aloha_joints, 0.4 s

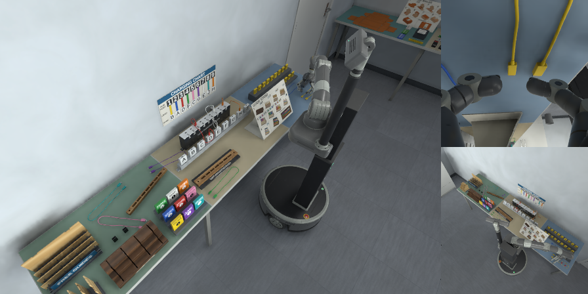R joints 68 75 3 44 -29 104 84, 341 -563 38, -7 44 -90, -99 4 9, 29, tips 0 -27 158, 30 124 157, 0 25 160, -30 124 157. Torso joints 798. Base. Camera -186 1324 1442, 40 -51 -76, -79 -61 0
[1.181, 1.317, 0.059, 0.763, -0.512, 1.822, 1.462, 0.19, 0.000, -0.027, 0.158, 0.030, 0.124, 0.157, 0.000, 0.025, 0.160, -0.030, 0.124, 0.157, 0.798, 0.000, 0.000, 0.000]

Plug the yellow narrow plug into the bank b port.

[1.175, 1.342, 0.057, 0.760, -0.499, 1.775, 1.480, 0.15, 0.000, -0.024, 0.156, 0.030, 0.123, 0.159, 0.000, 0.019, 0.158, -0.030, 0.122, 0.159, 0.798, 0.000, 0.000, 0.000]
